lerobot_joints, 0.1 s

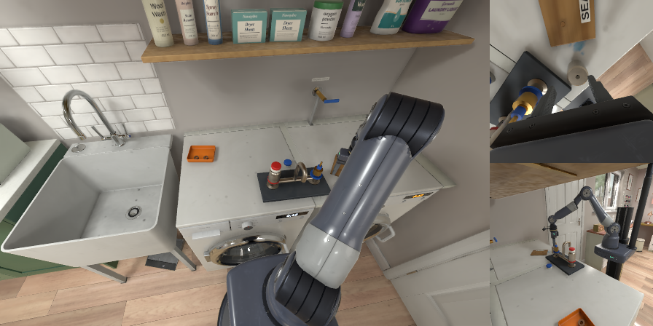R joints 44 47 74 0 59 -13, 431 -362 99, 0 0 -100, -52 -85 0, 64. Torso joints 548. Camera 19 139 722, 66 -11 -75, -17 -99 0
{"j1.pos": 44.3, "j2.pos": 47.2, "j3.pos": 73.9, "j4.pos": -0.1, "j5.pos": 59.0, "j6.pos": -12.8, "grip.pos": 58, "t1.pos": 548.4}

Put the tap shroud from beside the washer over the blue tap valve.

{"j1.pos": 45.6, "j2.pos": 48.7, "j3.pos": 73.9, "j4.pos": 0.3, "j5.pos": 57.4, "j6.pos": -35.2, "grip.pos": 58, "t1.pos": 548.4}
